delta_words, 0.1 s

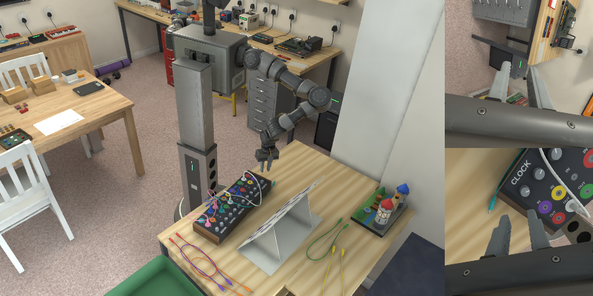R 201 1187 1329, -5 100 -3, -97 -6 -25, 25. L 68 958 2344, 47 64 60, 51 -76 41, 25. Base. Camera 2115, -1 62 79, 100 2 0

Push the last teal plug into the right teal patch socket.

R right 26 down 15 away 17 tipaway 7 cw 15 tipright 2 L right 0 tipaway 0 B500500500
